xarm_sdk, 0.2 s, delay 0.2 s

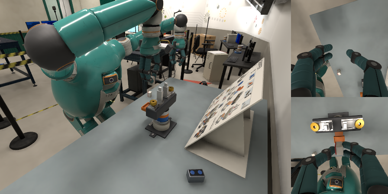R 446 -132 225, -1 3 -100, -20 -98 -3, 14, tips 0 -17 145, 12 14 146, -12 14 147. L 436 299 163, 1 0 -100, 89 -46 1, 32, tips 0 25 146, 12 -24 146, -12 -25 146. Base. Camera 651 -602 433, -38 78 -50, 90 43 -2
right.set_servo_cartesian([445.9, -131.6, 224.8, -178.5, 0.6, -11.2])
right.set_gripper_position(91)
right.move_thumb(0.0, -16.6, 144.8)
right.move_index(11.5, 13.9, 146.4)
right.move_middle(-11.5, 14.2, 146.5)
left.set_servo_cartesian([436.1, 298.8, 163.4, 179.6, 0.0, 62.5])
left.set_gripper_position(219)
left.move_thumb(0.0, 25.1, 145.5)
left.move_index(11.5, -24.4, 146.4)
left.move_middle(-11.5, -24.6, 146.4)
base.move(0.0, 0.0, 0.0)

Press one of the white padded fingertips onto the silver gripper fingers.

right.set_servo_cartesian([477.7, -152.2, 251.8, -178.2, 0.7, -11.2])
right.set_gripper_position(0)
right.move_thumb(0.0, -1.5, 138.0)
right.move_index(11.5, 1.1, 141.4)
right.move_middle(-11.5, 1.6, 141.8)
left.set_servo_cartesian([436.1, 298.7, 163.1, 179.6, 0.0, 62.5])
left.set_gripper_position(223)
left.move_thumb(0.0, 24.8, 145.4)
left.move_index(11.5, -24.5, 146.1)
left.move_middle(-11.5, -25.4, 146.6)
